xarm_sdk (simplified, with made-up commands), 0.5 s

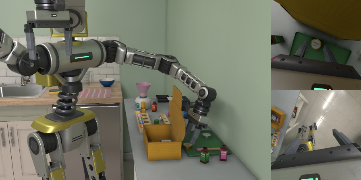R 302 -268 1276, 0 0 -100, 0 -100 0, 110. L 484 264 871, -21 -27 -94, -79 61 0, 55. Base. Camera 994 -730 1366, -61 75 -25, 77 63 0
right.set_servo_cartesian([301.8, -267.8, 1276.0, -180.0, 0.0, 0.0])
right.set_gripper_position(850)
left.set_servo_cartesian([483.7, 264.2, 870.7, 180.0, -19.8, -127.5])
left.set_gripper_position(423)
base.move(0.0, 0.0, 0.0)

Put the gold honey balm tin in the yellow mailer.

right.set_servo_cartesian([301.8, -267.7, 1276.0, -180.0, 0.0, 0.0])
left.set_servo_cartesian([480.3, 261.9, 847.5, 180.0, -19.8, -127.5])
base.move(-0.1, 0.0, 0.0)
